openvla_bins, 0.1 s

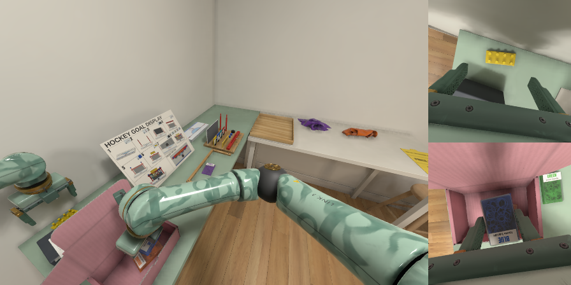R -208 270 407, -37 69 62, 32 -53 78, 53. L -571 228 509, -24 78 58, 35 -49 80, 109. Base. Camera 578, 0 -83 -55

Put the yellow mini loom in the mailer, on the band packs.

128 128 128 128 128 128 116 127 131 130 129 123 124 252 128 128 128
